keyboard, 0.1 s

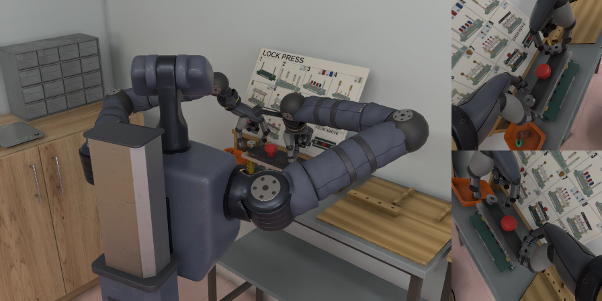R 186 629 1319, 0 100 0, 28 0 96, 19, tips 14 29 123, 24 63 125, 5 64 125, -10 43 56, -22 42 51. L 72 629 1431, 0 100 0, -98 0 -22, 49, tips 15 -15 125, 24 -79 125, 6 -79 125, -10 -40 66, -21 -39 60. Base. Camera 1561, -1 42 91, 100 1 0

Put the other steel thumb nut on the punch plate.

R> thumb 0 -6 1 index 0 4 1 middle 0 4 1
